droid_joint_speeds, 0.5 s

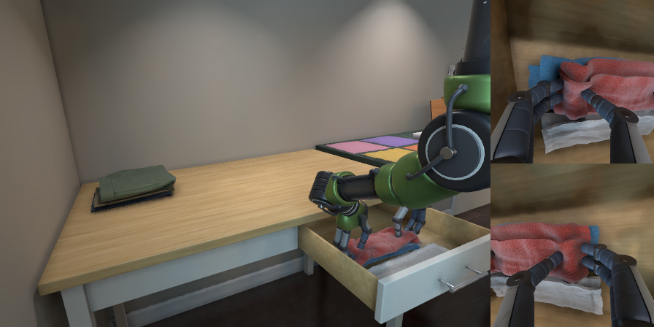R joints 1 -7 75 56 -76 70, 391 -106 735, 5 23 -97, 0 -97 -23, 26, tips 0 -23 146, 12 21 147, -12 21 147. L joints -3 -7 76 55 -72 73, 389 93 734, 6 -20 -98, 1 -98 20, 27, tips 0 23 146, 12 -21 147, -12 -21 147. Torso joints 733. Base. Camera -130 625 1184, 89 -37 -26, -39 -92 -5

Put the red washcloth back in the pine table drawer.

[0.07, 0.01, -0.01, -0.02, -0.05, -0.04, 0.79, 0.000, 0.000, 0.000, 0.000, -0.001, -0.001, 0.000, -0.004, -0.002, -0.04, -0.02, 0.06, -0.17, 0.04, 0.10, 0.79, 0.000, 0.000, 0.000, 0.000, 0.003, -0.001, 0.000, 0.000, 0.000, 0.000, 0.000, 0.000, 0.000]
